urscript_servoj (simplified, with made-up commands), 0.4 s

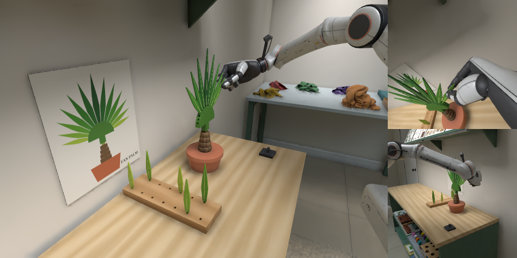R joints 60 51 61 42 96 -60, 620 -438 1108, 35 84 -41, 91 -42 -8, 0, tips 21 57 176, 23 76 178, 9 64 90, -15 60 80, -31 59 73. Torso joints 539. Base. Camera 490 480 1315, 24 -88 -40, -96 -26 -1
servoj([1.0549, 0.8826, 1.0649, 0.7244, 1.6701, -1.0423])
rq_move(255)
set_thumb([0.021, 0.057, 0.176])
set_index([0.023, 0.076, 0.178])
set_middle([0.009, 0.064, 0.090])
set_ring([-0.015, 0.060, 0.080])
set_little([-0.031, 0.059, 0.073])
set_torso([0.539])
set_base([0.000, 0.000, 0.0000])

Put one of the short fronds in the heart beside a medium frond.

servoj([1.0479, 0.8715, 1.0967, 0.7375, 1.6518, -1.0532])
set_thumb([0.023, 0.073, 0.171])
set_index([0.026, 0.060, 0.172])
set_middle([0.009, 0.063, 0.090])
set_ring([-0.015, 0.061, 0.080])
set_little([-0.030, 0.059, 0.073])
